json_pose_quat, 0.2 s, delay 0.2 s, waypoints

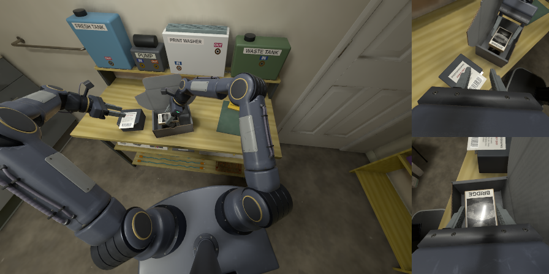R 585 91 85, 0 62 -78, 100 1 0, 70. L 584 298 173, 27 -62 -74, -90 -43 4, 44. Base. Camera 42 -13 673, 53 -11 -84, -21 -98 0
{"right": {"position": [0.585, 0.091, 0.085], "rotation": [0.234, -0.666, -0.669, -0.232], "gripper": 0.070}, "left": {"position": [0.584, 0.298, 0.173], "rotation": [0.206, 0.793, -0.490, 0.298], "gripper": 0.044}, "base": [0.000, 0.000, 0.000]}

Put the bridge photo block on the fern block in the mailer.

{"right": {"position": [0.585, 0.091, 0.039], "rotation": [0.233, -0.669, -0.667, -0.233], "gripper": 0.061}, "left": {"position": [0.584, 0.297, 0.173], "rotation": [0.208, 0.792, -0.487, 0.304]}}
